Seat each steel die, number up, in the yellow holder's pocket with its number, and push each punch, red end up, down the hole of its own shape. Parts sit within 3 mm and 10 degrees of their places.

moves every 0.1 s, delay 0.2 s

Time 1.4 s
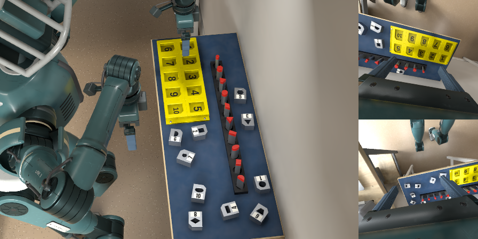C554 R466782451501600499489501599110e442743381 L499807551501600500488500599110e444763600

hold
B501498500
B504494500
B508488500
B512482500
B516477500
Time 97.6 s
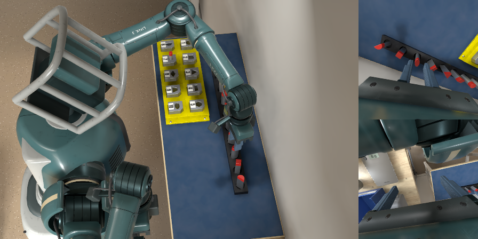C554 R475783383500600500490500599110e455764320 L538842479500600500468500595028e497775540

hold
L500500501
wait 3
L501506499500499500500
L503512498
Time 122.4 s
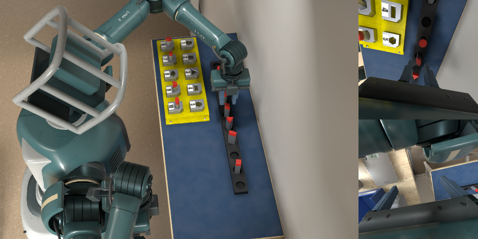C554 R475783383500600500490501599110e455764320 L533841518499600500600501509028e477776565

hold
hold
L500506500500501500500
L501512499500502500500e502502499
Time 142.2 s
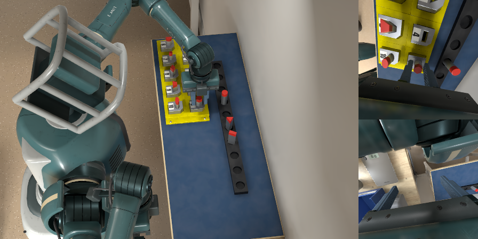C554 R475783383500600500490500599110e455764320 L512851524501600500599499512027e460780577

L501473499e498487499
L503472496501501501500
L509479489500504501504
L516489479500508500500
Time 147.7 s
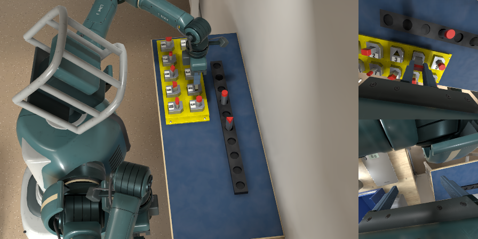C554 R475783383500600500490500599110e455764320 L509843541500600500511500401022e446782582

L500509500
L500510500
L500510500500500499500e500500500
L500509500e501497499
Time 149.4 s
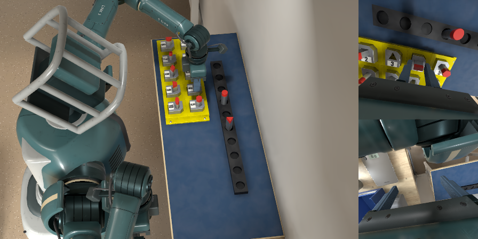C554 R475783383500600500490500599110e455764320 L509848541501600501511501401032e447782582

L505478493500496501500
L510487486500493500500
L516494476500485500500
L523497467500475501500
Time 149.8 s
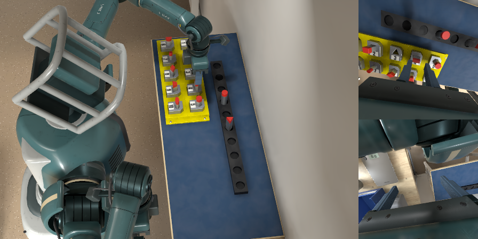C554 R475782383500600500490501599110e455764320 L511839539501600500515500401032e448781581

L528498460500467501500
L530499455500461500500e547489474
L530501455500461500500e544489471
L528502459500465500500
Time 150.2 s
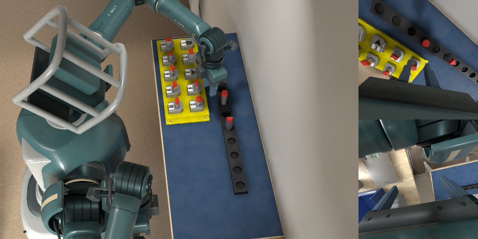C554 R475783383500600499490501599110e455764320 L521838524500600500552501415032e463777575

L523506466500474500500
L517509475500484499500
L511509485500491499500
L505506494
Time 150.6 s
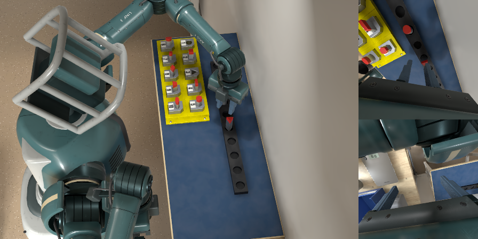C554 R475783383500600500490501599110e455764320 L532839508499600500584501447032e480774562

L501503499
hold
hold
hold
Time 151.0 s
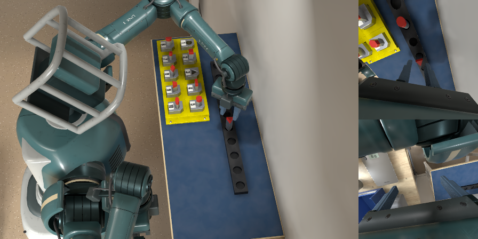C554 R475782383500600500490501599110e455764320 L534842505500600500587500451032e484775559

L501505500
L501511499
L500516499
L500517500
L500514500
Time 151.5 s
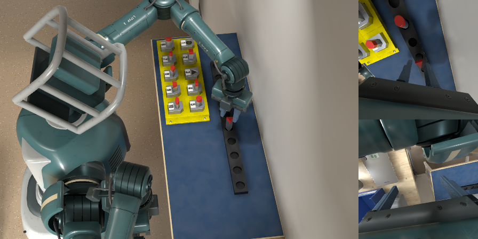C554 R475783383500600500490500599110e455764320 L534845505500600500587500451032e484776559

L500509500500501500477
L500504500
hold
hold
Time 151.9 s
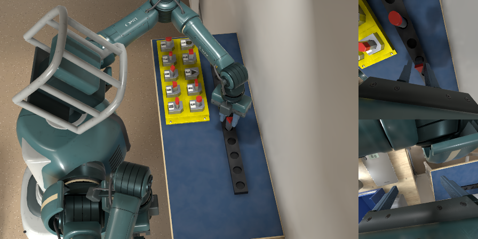C554 R475783383500600500490500599110e455764320 L534850505500600500587500450026e485779558

L500500500
hold
L500498500
L500490500
L499481501
L492480508499501500500
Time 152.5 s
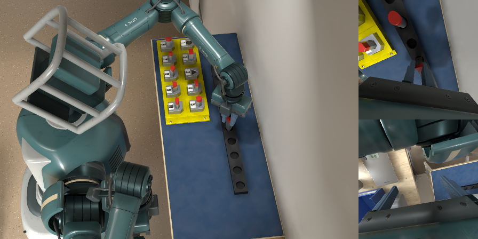C554 R475783383500600500490500599110e455764320 L534850505500600500587500450017e485779558

L483483517500503500500
L476483530500506500500
L473482540500509500500
L476481547500511500500e456495529
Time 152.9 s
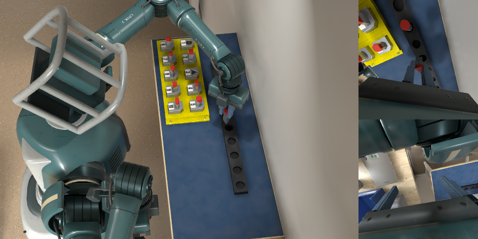C554 R475783383500600500490500599110e455764320 L531842508500600500586500449017e480776563

L480481552500512501500
L486480554500513501500
L489481555500513500500
L489483551500512500500
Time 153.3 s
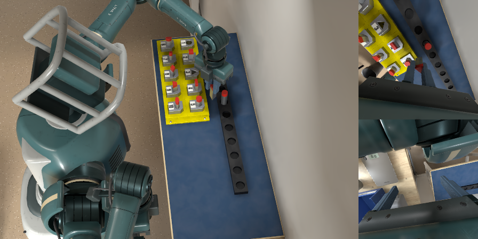C554 R475783383500600500490500599110e455764320 L520833531500600500575499434017e458776577

L487486545501510500500
L485494536501507500500
L484503527500505500500
L484515518500504500500
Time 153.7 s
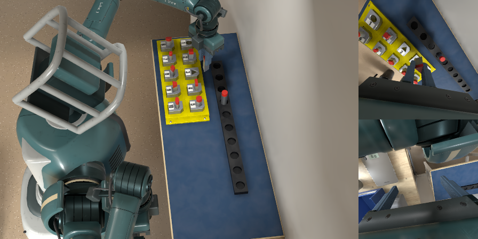C554 R475782383500600500490500599110e455764320 L515827550500600500564499423017e447778581

L486526511
L491531505
L495529502500501500500
L498519500
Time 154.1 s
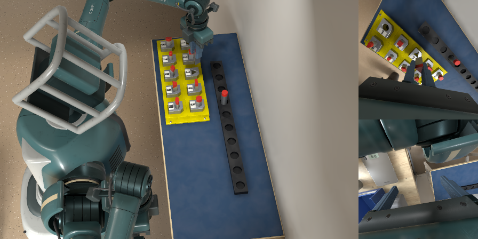C554 R475782383500600500490500599110e455764320 L508833559500600500560500420017e437782583

L500507500500500500500
L500501500
hold
hold
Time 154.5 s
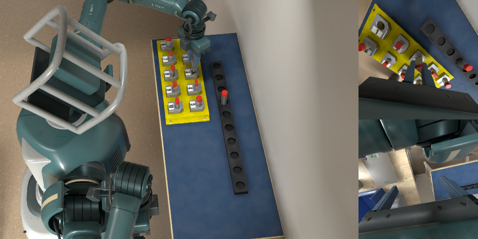C554 R475783383500600500490500599110e455764320 L507841559500600500559500419017e436784583

L499503500501499500500
L498506499
L499507499
L500506500
L500507500
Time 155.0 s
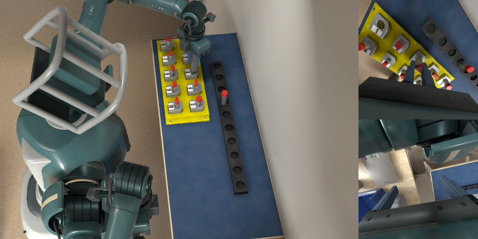C554 R475783383500600500490500599110e455764320 L506843559500600501560501420017e436784583

L500509500
L500510500
L500510500
L500509500
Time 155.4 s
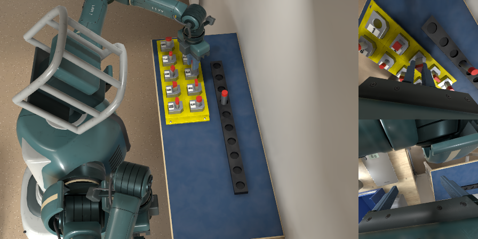C554 R475783383500600500490500599110e455764320 L506846559500600501560501420017e436785583

L500508500
hold
hold
hold
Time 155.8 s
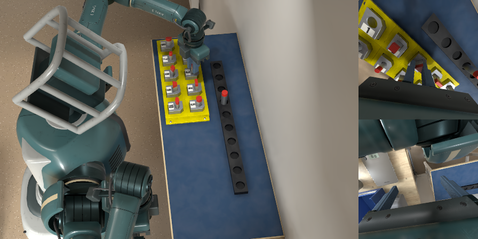C554 R475782383500600500490500599110e455764320 L506850559500600501560501420017e437785583

L500503500500500500511
hold
hold
hold
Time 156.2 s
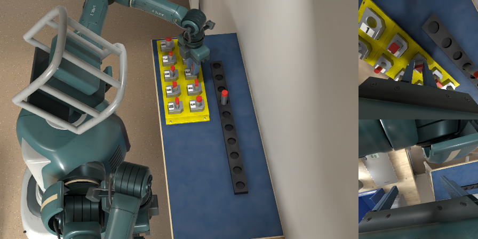C554 R475783383500600500490500599110e455764320 L506851559500600501560501420027e437785583

L499493500
L500482500e498494499
L501475499
L502474498
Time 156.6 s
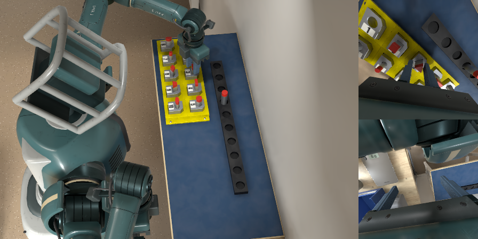C554 R475782383500600500490500599110e455764320 L506849559500600501560501420028e436785583

L507480492500499500503
L516488482500497500500
L525494471500496501505
L534497462500494501500
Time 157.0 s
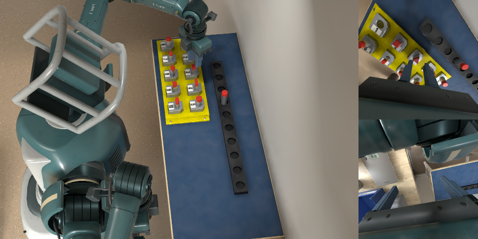C554 R475782383501600500490501599110e455764320 L509839556501600501561500421031e437783583

L537499458499492500500e550488483
L536501459499493500500e547488480
L530505465500494500500
L522510474500496499500
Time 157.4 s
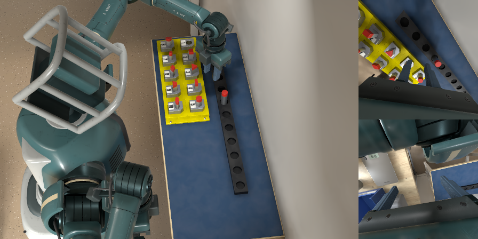C554 R475782383500600500490501599110e455764320 L523838540500600500568500427033e456778578

L513510485
L506506495
hold
L500501500
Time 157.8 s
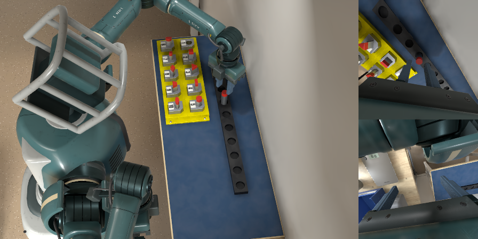C554 R475783383500600500490501599110e455764320 L531841530500600500571500430033e469777571

hold
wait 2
L500505500
L500511500
L500516500
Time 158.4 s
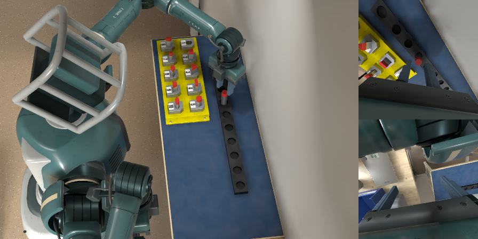C554 R475783383500600500490500599110e455764320 L532842530500600500571500430033e470777571

L500517500
L500514500
L500509500500500500477
L500505500
